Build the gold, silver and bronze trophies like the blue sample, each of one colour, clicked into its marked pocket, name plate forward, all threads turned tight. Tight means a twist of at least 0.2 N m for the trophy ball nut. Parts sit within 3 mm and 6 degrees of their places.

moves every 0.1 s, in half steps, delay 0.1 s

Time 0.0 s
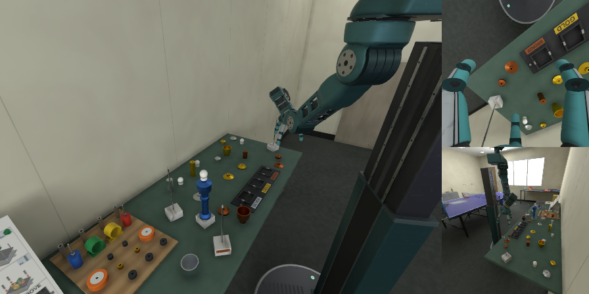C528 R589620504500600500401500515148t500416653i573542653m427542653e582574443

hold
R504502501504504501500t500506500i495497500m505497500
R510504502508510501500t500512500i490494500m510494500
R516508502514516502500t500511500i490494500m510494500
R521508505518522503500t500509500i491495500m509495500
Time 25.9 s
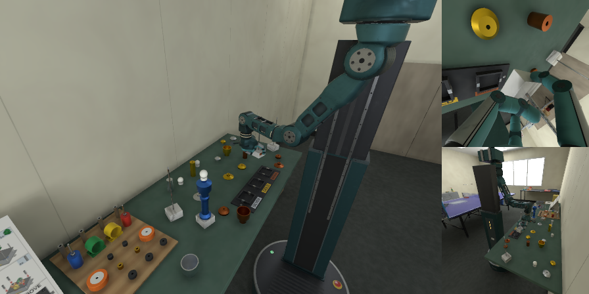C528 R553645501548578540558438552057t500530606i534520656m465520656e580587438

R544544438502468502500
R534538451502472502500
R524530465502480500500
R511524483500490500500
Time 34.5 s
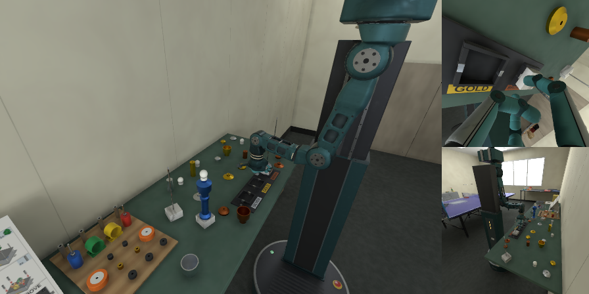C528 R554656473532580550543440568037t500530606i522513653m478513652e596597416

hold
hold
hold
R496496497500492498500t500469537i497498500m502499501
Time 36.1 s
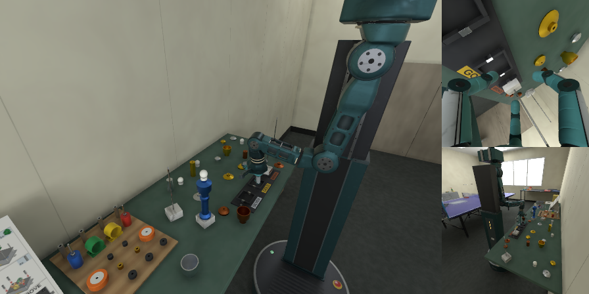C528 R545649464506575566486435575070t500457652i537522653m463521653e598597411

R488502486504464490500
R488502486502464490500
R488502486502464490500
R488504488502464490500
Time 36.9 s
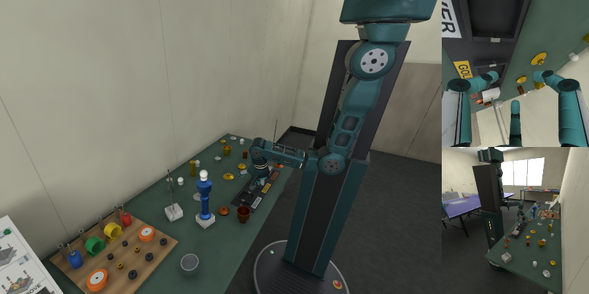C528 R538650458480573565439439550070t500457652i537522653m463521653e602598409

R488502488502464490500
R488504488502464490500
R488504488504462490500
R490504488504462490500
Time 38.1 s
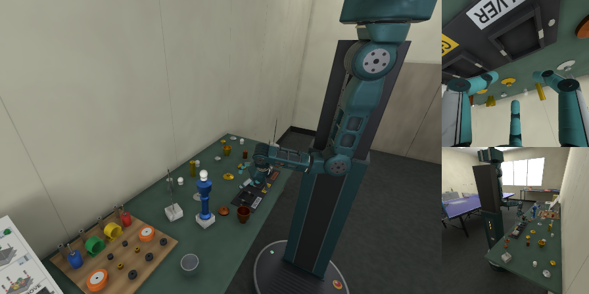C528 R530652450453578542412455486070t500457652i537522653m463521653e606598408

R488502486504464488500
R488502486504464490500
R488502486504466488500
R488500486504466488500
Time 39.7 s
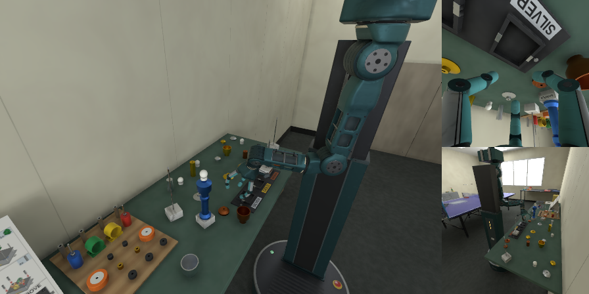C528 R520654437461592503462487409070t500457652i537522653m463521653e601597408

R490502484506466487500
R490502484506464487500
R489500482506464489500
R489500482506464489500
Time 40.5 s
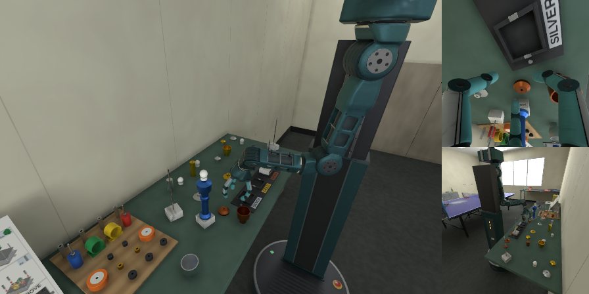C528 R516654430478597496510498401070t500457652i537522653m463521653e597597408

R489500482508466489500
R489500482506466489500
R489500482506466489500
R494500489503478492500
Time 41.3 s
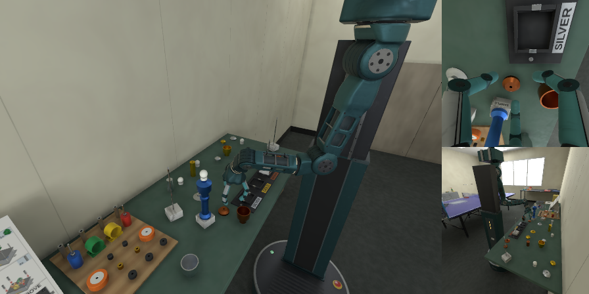C528 R514654424492600497545501410070t500457652i537522653m463521653e592596408

R483504477505476491500
R480504473506474489500
R485506477504480490500
R490514486
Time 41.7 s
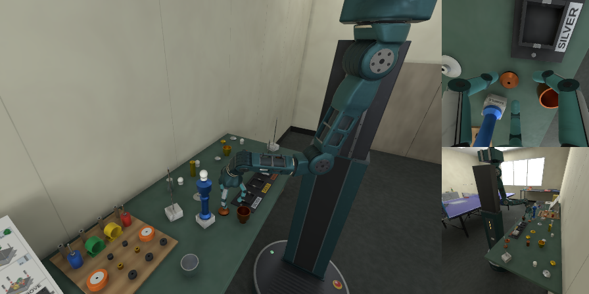C528 R511655420499600500557501418070t500457652i537522653m463521653e588596407

R497522495500496498500
R500520500
R502510502
R500504502
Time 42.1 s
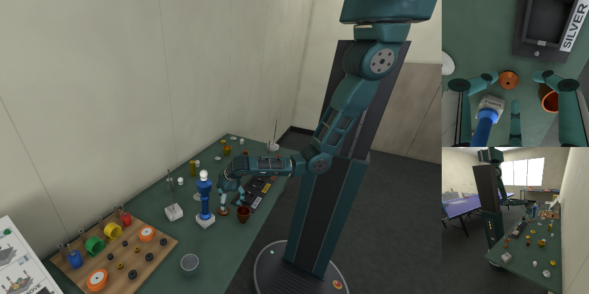C528 R510659419500600500560500420070t500457652i537522653m463521653e586595407

hold
hold
hold
R500512498
R500524498
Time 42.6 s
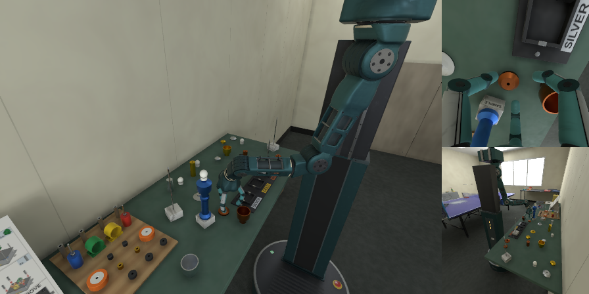C528 R510659419500600500560500420070t500457652i537522653m463521653e586595407

R500534500498500502500
R500534500
R500530500
R500522500
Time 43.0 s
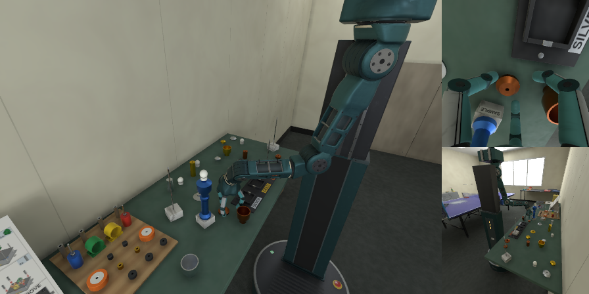C528 R510666419500600499560500420070t500457652i537522653m463521653e585595407

R500512500
hold
hold
Rt500503500i498499500m503498500
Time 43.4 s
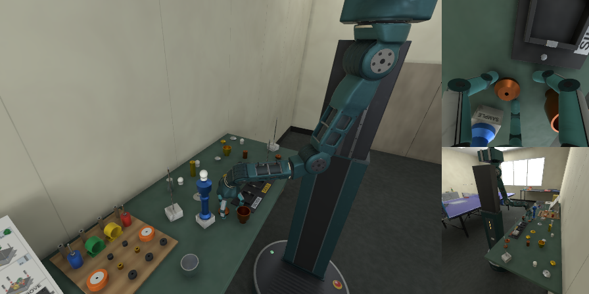C528 R510668419500600499560500420070t500457652i538522652m463521653e584595407

Rt500508500i493496500m508496500
Rt500502500i498499500m502499500
Rt500504499i493496499m506496498
Rt500508498i488493497m510494497
Rt500511497i485491496m513492496
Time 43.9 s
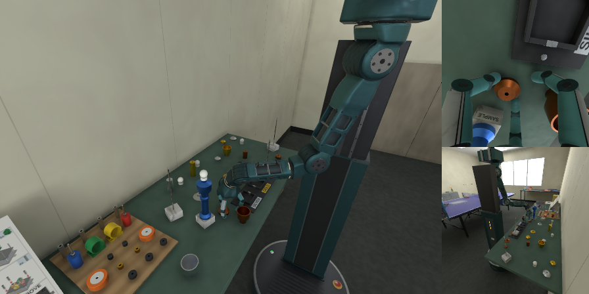C528 R510668419500600499560500420061t500461652i535520652m467519652e584595407

Rt500509498
Rt500510498i493496498m512493497
Ri497498500
hold
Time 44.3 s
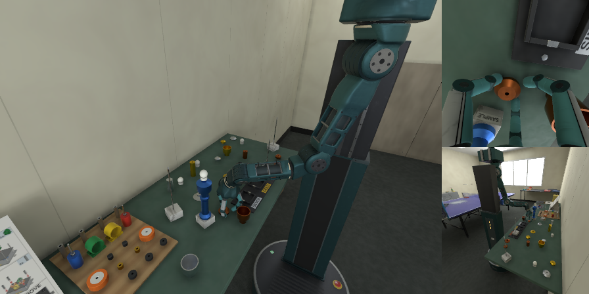C528 R510668419499600499560500420045t500465652i521512648m471517651e585595407

R502500500
R502482500500498500500
R502460500502494500500
R507432497502488502500
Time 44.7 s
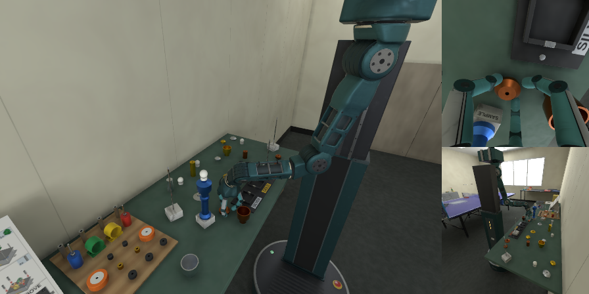C528 R510666419499600499561500420044t500465652i519511649m471517652e586595407

R514416488502482502500
R521410469504480503500
R524412451504478503500
R525416441502478502500
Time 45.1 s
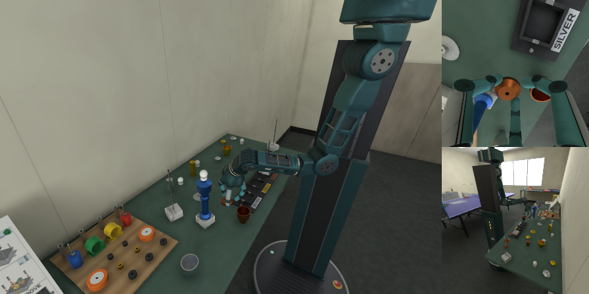C528 R513649415497600502570503429044t500465652i519511649m471517652e592596407

R524418437500478500500
R521418432500476500500
R513420431500476502500
R499422431500474500500
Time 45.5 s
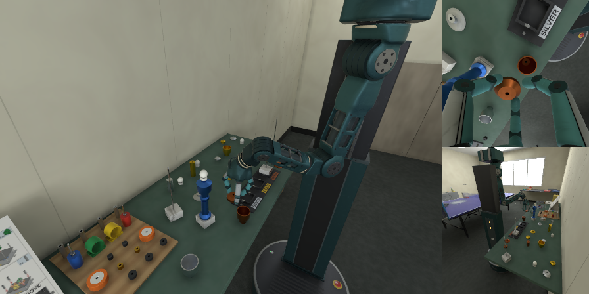C528 R518631402495600502581505441044t500465652i519511649m471517652e596597405

R480424430500474498500
R462428431499472496500
R449434435499472494500
R444440443499474494500
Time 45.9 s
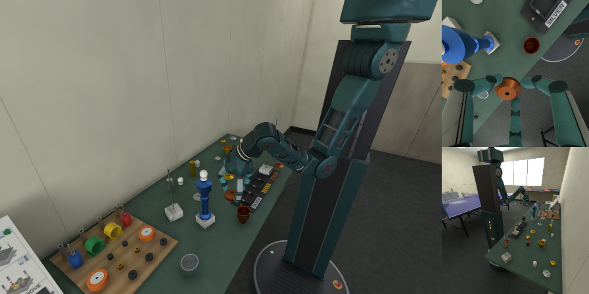C528 R513616387496600501591504458044t500465652i519511649m471517652e586595400

R447444447499476496500
R458456459499482496500
R470470471498488498500
R486484486498494500500
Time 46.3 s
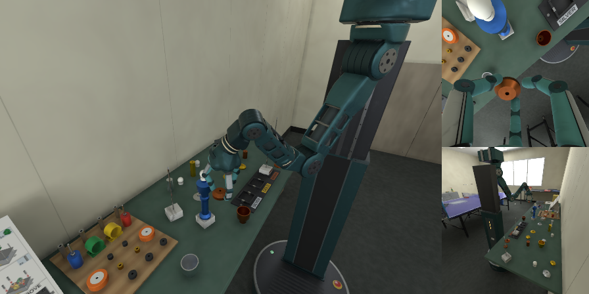C528 R503606378500600501596500473044t500465652i519511649m471517652e570588393

hold
hold
hold
B499500500
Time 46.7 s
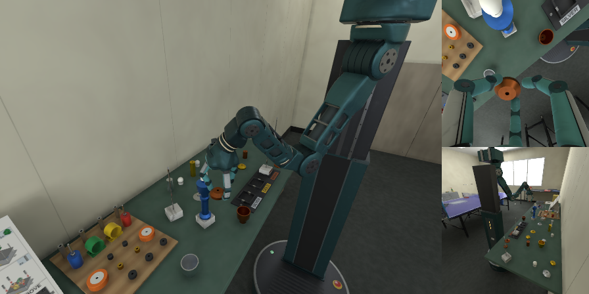C528 R502604376500600500597500474044t500465652i519511649m471517652e568587392

B493500500
B485500500
B475500499
B467500499
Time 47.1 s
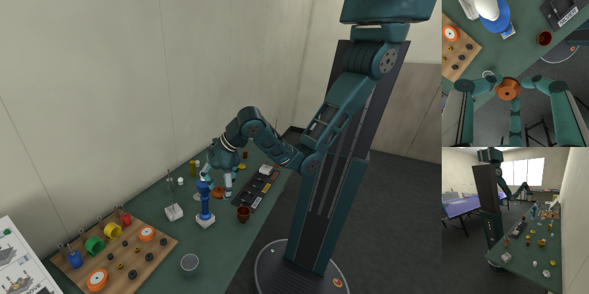C528 R504605379500600500597500474044t500465652i519511649m471517652e569587394

B460500499
B453500499
B447500498
B441500498
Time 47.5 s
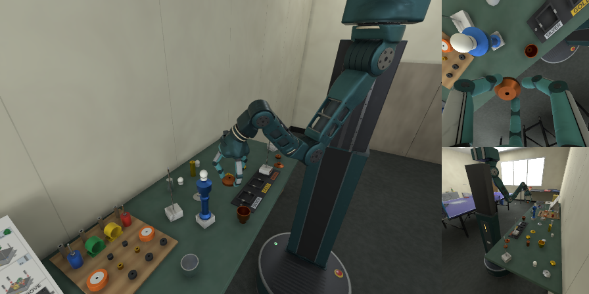C528 R513604395500600500597500474044t500465652i519511649m471517652e578587408

B437500498
B432500498
B429500498
B427500498
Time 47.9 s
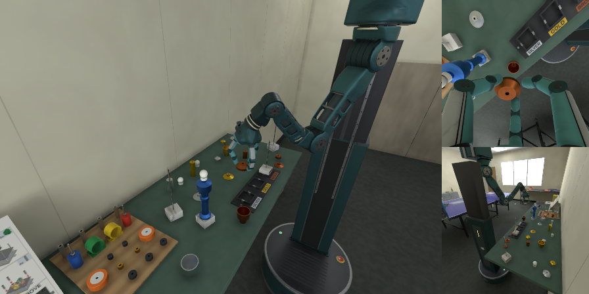C528 R527604419500600500596500473044t500465652i519511649m471517652e591587430

B426500498
B426500498
B427500498
B429500498
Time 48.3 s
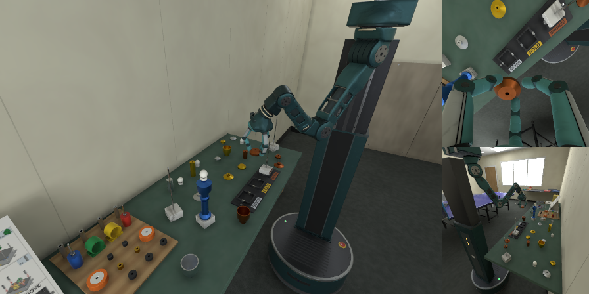C528 R543604446499600500596500473044t500465652i519511649m471517652e607587457

B432500498
Rm513494496 B436500498
B441500498
B447500498
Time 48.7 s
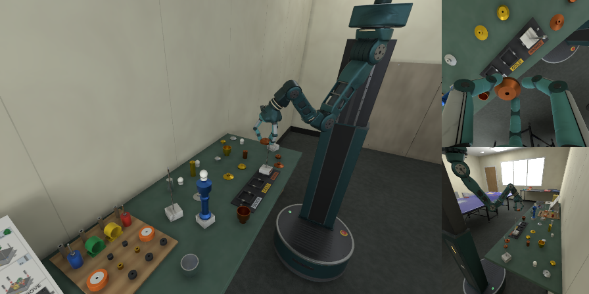C528 R558604470499600500596501472044t500465652i519511649m471517652e623587481

B453500498
B460500499
B467500499
Rm513494496 B475500499
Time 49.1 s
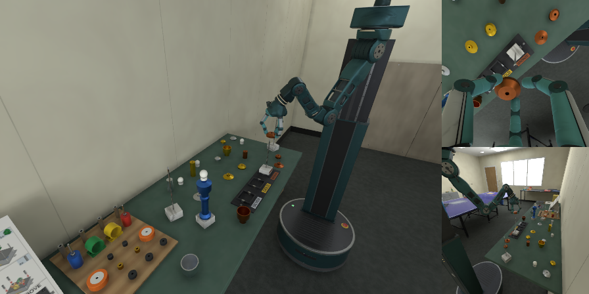C528 R568604487499600500596501472044t500465652i519511649m471517652e633587499

Rm513494496 B483500500
Rm513494496 B492500500
Rm513494496
R497502495m513494496
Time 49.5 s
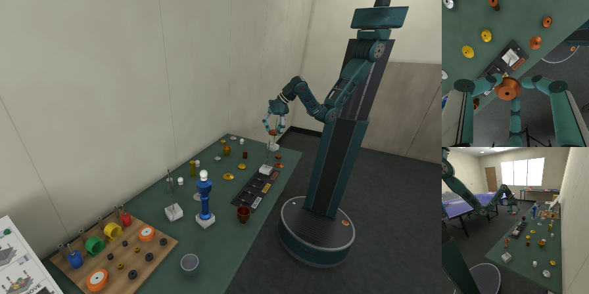C528 R572604492499600500596501472044t500465652i519511649m471517652e638587505

Rm513494496
Rm513494496
Rm513494496
Rm513494496
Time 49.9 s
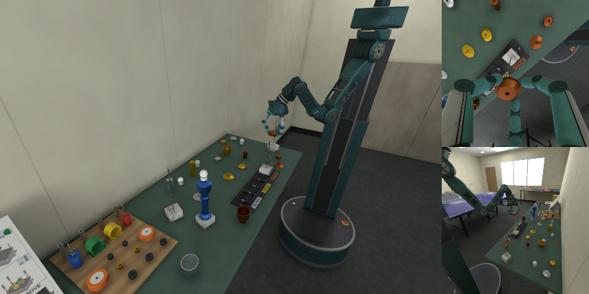C528 R571604491500600500596500472044t500465652i519511649m471517652e637587505

Rm513494496
Rm513494496
Rm513494496
Rm513494496
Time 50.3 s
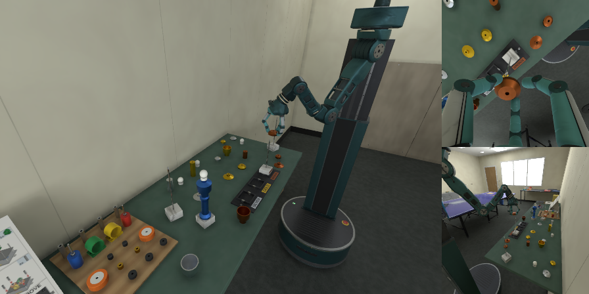C528 R571604492500600500596500472044t500465652i519511649m471517652e637587505

R500502498m513494496
R495508491m513494496
R492516485m513494496
R492520485500498500500m513494496
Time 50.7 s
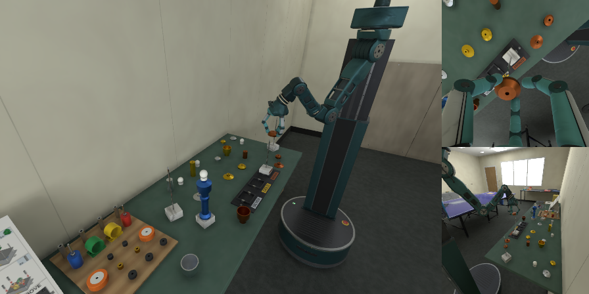C528 R571606490500600500596500472044t500465652i519511649m471517652e637587505

R495520491m513494496
R499514496m513494496
Rm513494496
R500500500m513494496
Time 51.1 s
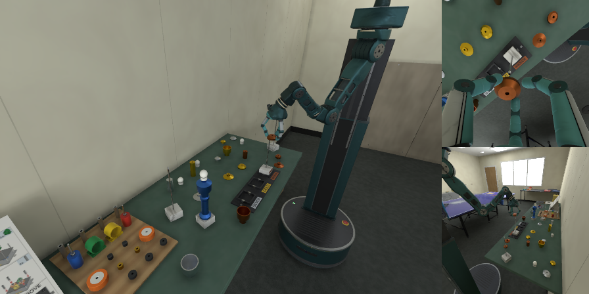C528 R570609489500600500596500473044t500465652i519511649m471517652e638587505

Rm513494496
Rm513494496
Rm513494496
R500500500m513494496
Rm513494496
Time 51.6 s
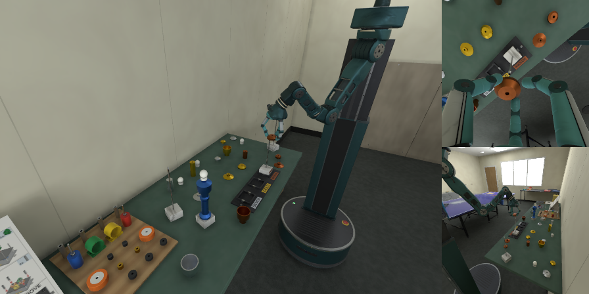C528 R570609489500600500596500473044t500465652i519511649m471517652e638587505

R499502506500500498500m513494496
R497508520498500498500m513494496
R495512532498500498500m514494496
R496514528498500498500m514495496
R497516518t500509498m513495496
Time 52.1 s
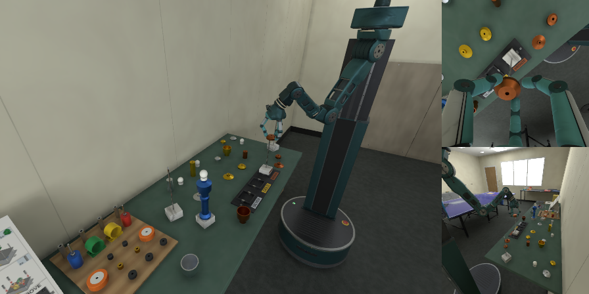C528 R569611492501600499596499473044t500465652i519511649m471517652e638588506

R499518508m513495496
R500516502m513495496
Rm513495496
Rm513495496
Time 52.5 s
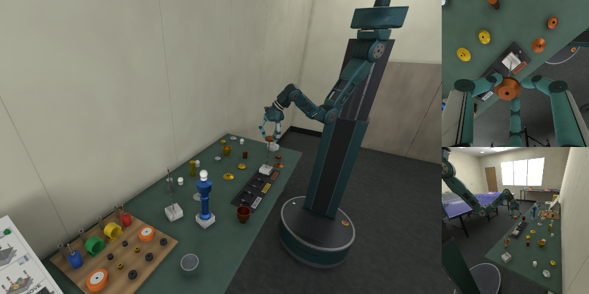C528 R569614494502600499596498473044t500465652i519511649m471517652e639588508

R500500500m513495496
Rm513495496
R500506500t500508498i501501500m512496496
R500520500t500507498i502501500m511496496
R502532500498500502500t500506498i503502501m510497497
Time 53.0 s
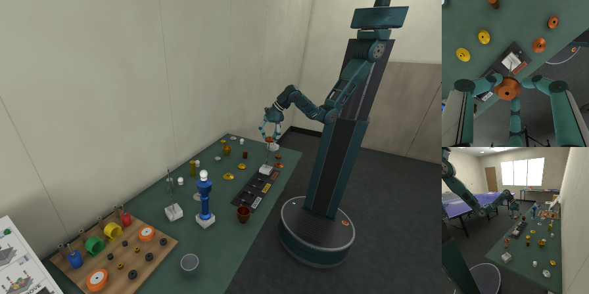C528 R569615494502600499596498473044t500465652i520511649m471517652e640588508

R502534500493500505500m509497497
R502534500490500511500i502501501m509497497
R502540502485500516500t500506499m509497498
R504546503481502521500m508498498
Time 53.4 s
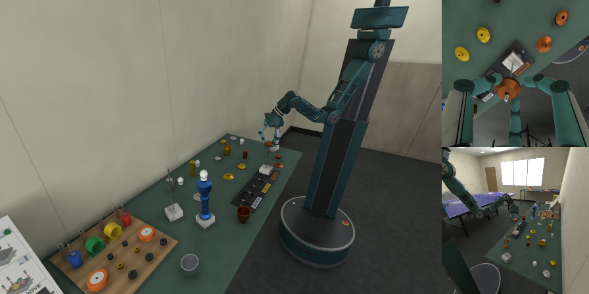C528 R569623494497600494596501473047t500464652i522513650m471517652e644591510

R504550503476502523500m508498498
R504550503478500523500m508498498
R502546502481500521500i501501501m508498498
R502542500483500518500m508497498
